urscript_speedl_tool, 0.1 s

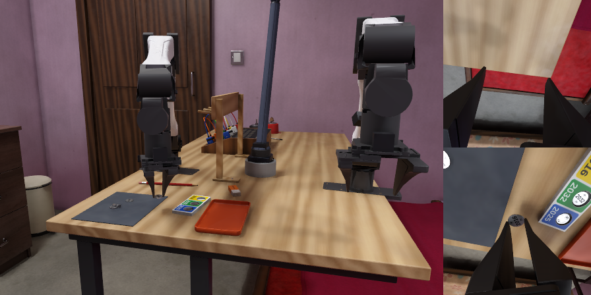R -146 260 740, 2 100 -10, 96 0 27, 19. L 270 193 580, 2 100 -1, 96 -2 -29, 75. Camera 304, 0 20 98, 100 0 0

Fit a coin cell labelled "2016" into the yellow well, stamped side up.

speedl(in_tool([0.027, 0.197, -0.009, -0.01, 0.22, -0.23]), a=5) # right
rq_move(194) # right
speedl(in_tool([0.000, 0.000, 0.000, 0.00, 0.00, 0.00]), a=5) # left
rq_move(0) # left
